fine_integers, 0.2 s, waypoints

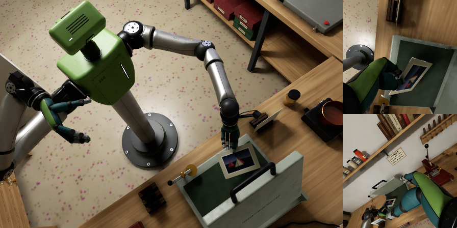R 363 -211 608, 65 67 -35, 69 -72 -11, 96, tips 15 -12 123, 21 106 124, 4 106 125, -13 107 122, -28 104 102. L 731 102 203, 53 -68 -51, 17 -51 84, 0, tips 15 -42 124, 20 -55 125, 4 -52 125, -12 -50 121, -27 -50 109. Camera 788 -191 1199, -35 23 -91, 75 65 -13
36343,-21143,60813,-21027,-7525,-13914,9600,1492,-1201,12307,2112,10563,12425,393,10631,12533,-1256,10666,12163,-2816,10434,10224,73124,10177,20343,20869,5204,4962,0,1538,-4178,12444,2049,-5481,12545,389,-5196,12532,-1220,-4986,12113,-2725,-4988,10939

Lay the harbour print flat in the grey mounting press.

36343,-21157,60810,-21025,-7526,-13913,9600,1492,-1200,12307,2112,10562,12425,393,10631,12533,-1256,10666,12164,-2816,10434,10224,73661,7630,18822,19838,6801,5221,0,1557,-5785,11836,2001,-4471,12144,436,-4631,12257,-1206,-4915,12086,-2718,-4985,10939
